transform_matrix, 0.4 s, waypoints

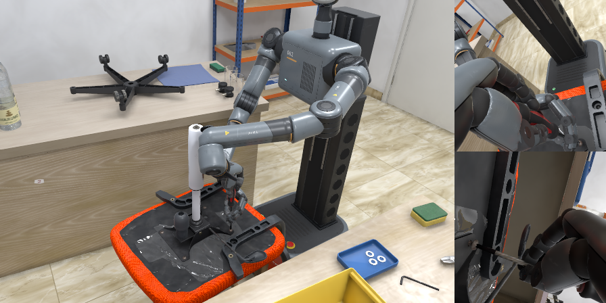R 565 218 696, 68 52 -51, -61 79 0, 0, tips 17 44 123, 24 53 125, 6 47 125, -13 47 120. L 569 232 830, -5 -8 -100, 85 51 -9, 22, tips 20 -29 123, 25 -65 124, 6 -70 124, -14 -43 56. Camera 1092 1026 1584, -45 -71 -54, -86 51 3
right matrix: -0.406 -0.607 0.683 0.565 -0.308 0.795 0.523 0.218 -0.860 0.002 -0.510 0.696; gripper: 0.000; thumb: 0.017 0.044 0.123; index: 0.024 0.053 0.125; middle: 0.006 0.047 0.125; ring: -0.013 0.047 0.120
left matrix: -0.519 0.853 -0.055 0.569 0.854 0.515 -0.079 0.232 -0.039 -0.088 -0.995 0.830; gripper: 0.022; thumb: 0.020 -0.029 0.123; index: 0.025 -0.065 0.124; middle: 0.006 -0.070 0.124; ring: -0.014 -0.043 0.056

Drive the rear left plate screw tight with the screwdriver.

right matrix: -0.406 -0.608 0.683 0.564 -0.308 0.794 0.524 0.219 -0.860 0.002 -0.510 0.697; thumb: 0.018 0.057 0.118; index: 0.023 0.043 0.121; middle: 0.006 0.042 0.122; ring: -0.012 0.047 0.120
left matrix: -0.949 0.311 -0.055 0.570 0.315 0.947 -0.070 0.231 0.031 -0.084 -0.996 0.828; gripper: 0.044; thumb: 0.017 -0.017 0.123; index: 0.026 -0.079 0.124; middle: 0.006 -0.081 0.124; ring: -0.014 -0.041 0.062
